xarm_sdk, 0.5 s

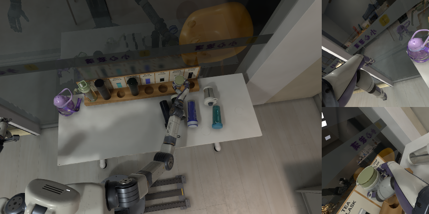R 715 -588 915, 97 24 -5, 24 -97 6, 59, tips 14 9 125, 20 83 125, 4 84 126, -13 83 122, -27 79 109. L 480 400 1050, 20 10 -97, -95 -24 -22, 96, tips 15 12 123, 21 -106 124, 4 -106 125, -13 -107 122, -28 -104 102. Base. Camera 70 -374 2177, 35 -5 -93, -14 -99 0
right.set_servo_cartesian([714.5, -587.9, 915.1, 130.8, -85.5, 62.9])
right.set_gripper_position(523)
right.move_thumb(13.9, 9.3, 124.5)
right.move_index(20.5, 82.9, 125.4)
right.move_middle(4.0, 83.8, 125.6)
right.move_ring(-12.9, 83.4, 121.8)
right.move_little(-27.4, 79.3, 109.1)
left.set_servo_cartesian([479.8, 399.7, 1050.3, -167.3, 2.9, -75.1])
left.set_gripper_position(850)
left.move_thumb(15.1, 12.0, 123.1)
left.move_index(21.1, -105.7, 124.2)
left.move_middle(4.0, -106.2, 125.3)
left.move_ring(-12.5, -106.9, 121.6)
left.move_little(-28.1, -104.4, 102.2)
base.move(0.0, 0.0, 0.0)

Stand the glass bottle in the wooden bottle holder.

right.set_servo_cartesian([712.1, -589.0, 894.9, 151.2, -83.8, 42.6])
right.set_gripper_position(390)
right.move_thumb(16.9, 46.3, 116.5)
right.move_index(20.5, 63.9, 122.4)
right.move_middle(4.7, 70.6, 123.3)
right.move_ring(-12.4, 78.4, 121.4)
right.move_little(-27.4, 79.1, 109.1)
left.set_servo_cartesian([479.4, 399.8, 1050.4, -167.3, 2.9, -75.1])
